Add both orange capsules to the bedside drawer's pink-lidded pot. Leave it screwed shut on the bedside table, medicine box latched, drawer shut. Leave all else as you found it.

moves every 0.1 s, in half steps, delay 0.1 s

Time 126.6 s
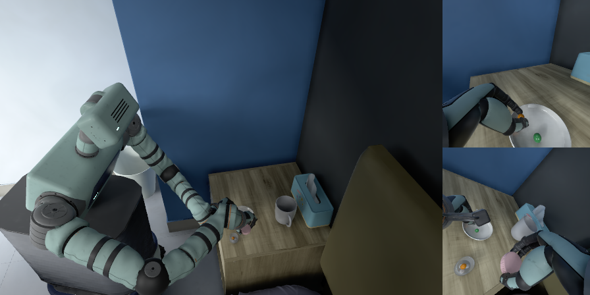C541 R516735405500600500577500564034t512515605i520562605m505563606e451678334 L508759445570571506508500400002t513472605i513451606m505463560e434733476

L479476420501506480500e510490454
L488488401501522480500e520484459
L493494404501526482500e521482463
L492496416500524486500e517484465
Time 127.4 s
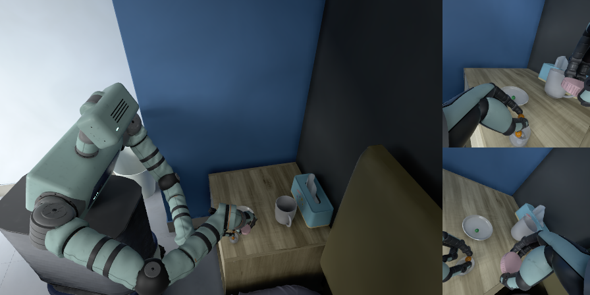C541 R515734405500600500577500564034t512515605i520562605m505563606e451678334 L504756413584553491489501401002t513472605i513451606m505463560e437729460

L498512500498502500500
Rt500512498i499494499m501494498 Lt501496499m500500499
hold
hold
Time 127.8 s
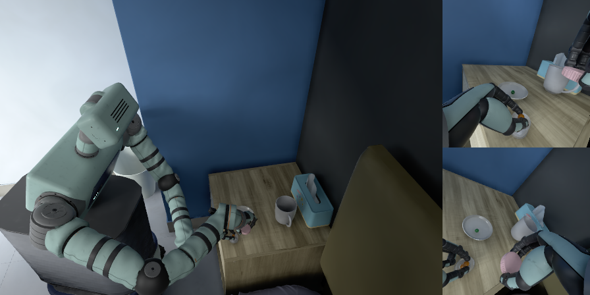C541 R515734405500600501577500564034t512515605i520562605m505563606e451678334 L504758413584553490489500401002t513472605i513451606m505463560e436729460

Lt500498500i500502500
Lt499500500i500501500m500500501
Lt500501500i500499500
Lt500502500i500498500
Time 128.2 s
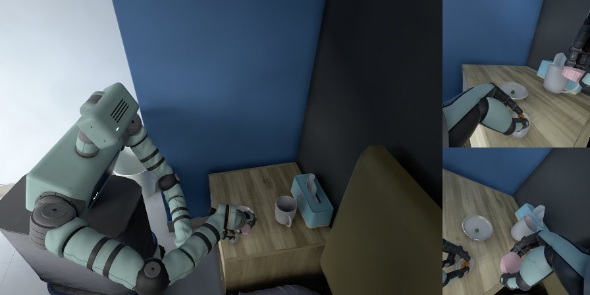C541 R515734405500600501577500564034t512515605i520562605m506563605e451678334 L504758413584553490488500401003t513472605i513450606m505463559e436729461

Lt500502500i500497500
Lt500503500i500497500
Lt500504500i499494500m500500501
hold
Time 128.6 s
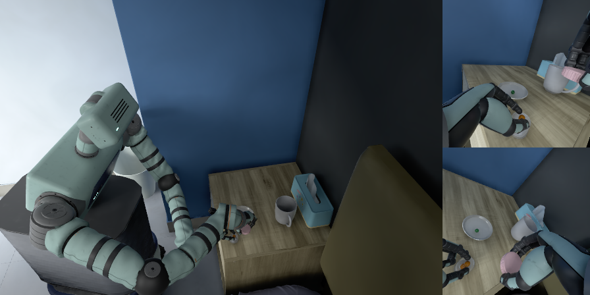C541 R515734405500600501577500564034t512515605i520562605m506563605e451678334 L504758413584553490488500401006t513474605i513448606m505463560e436729461

Lm500500501
Lm500500501
hold
hold
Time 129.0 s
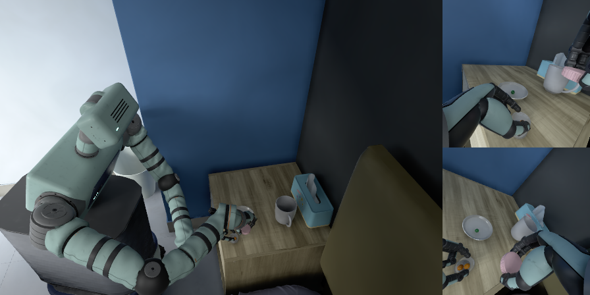C541 R515734405500600501577500564034t512515605i520562605m506563605e451678334 L504758413584553490488500401012t513477605i512443606m505463561e436729461

Lm500501501
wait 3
L498494502t500504500i500497500
L498492500t500510500i500491500
L498492500t500515500i500486500
Rt502512498 Lt500514499i500486499
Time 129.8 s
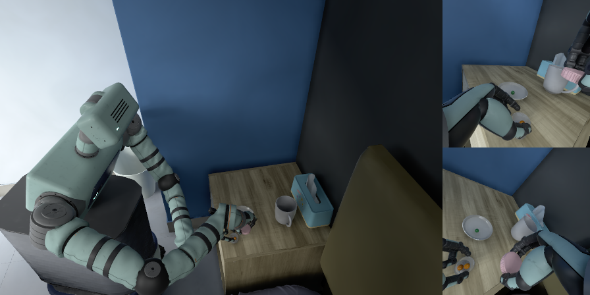C541 R515734405500600501577500564034t512515605i520562605m506563605e451678334 L504758413584553490488500401023t513485605i512435606m505464563e436729461

L498498502499498494500
L496504501500494486500t500505500
L496510501499490480500t500502500
L496514501498488474500
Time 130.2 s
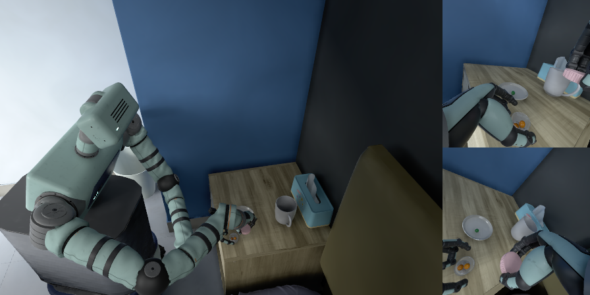C541 R515734405500600500577500564034t513515605i520562605m506563605e451678334 L504759413589545494493500400037t512495604i512426605m505464563e436729458

L496514501498490474500
L498510500499492480500
L500512500498496488500e506486473
L502516500499498494500e509484479
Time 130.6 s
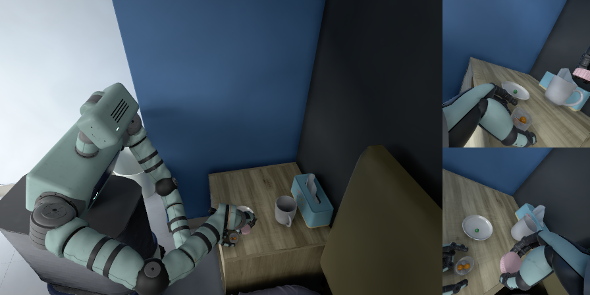C541 R515734405500600500577500564034t513515605i520562605m506563605e451678334 L504762413595531499499501400037t513495604i512426605m505464563e435727453

L502512502e508488483
hold
hold
hold
